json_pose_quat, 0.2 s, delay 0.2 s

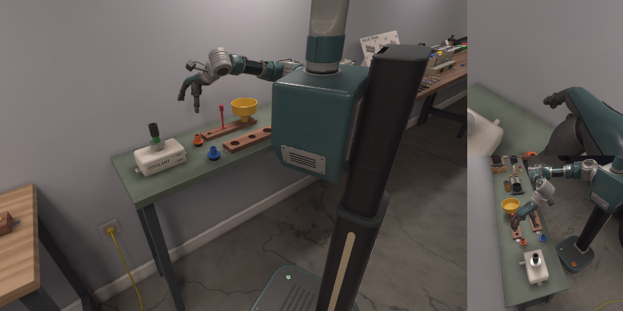R 583 -78 1026, 23 24 -94, 95 -24 18, 96, tips 15 -11 124, 24 102 126, 6 104 126, -10 40 66, -21 39 59. Base. Camera -144 574 1389, 53 -66 -54, -80 -59 -6
{"arm": {"position": [0.583, -0.078, 1.026], "rotation": [0.019, -0.770, -0.616, -0.167], "gripper": 0.096, "thumb": [0.015, -0.011, 0.124], "index": [0.024, 0.102, 0.126], "middle": [0.006, 0.104, 0.126], "ring": [-0.010, 0.040, 0.066], "little": [-0.021, 0.039, 0.059]}, "base": [0.000, 0.000, 0.000]}

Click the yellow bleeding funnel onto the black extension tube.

{"arm": {"position": [0.567, -0.152, 1.022], "rotation": [0.033, -0.829, -0.499, -0.251], "thumb": [0.015, -0.010, 0.124], "index": [0.024, 0.104, 0.125], "middle": [0.006, 0.104, 0.125], "ring": [-0.010, 0.040, 0.065]}}
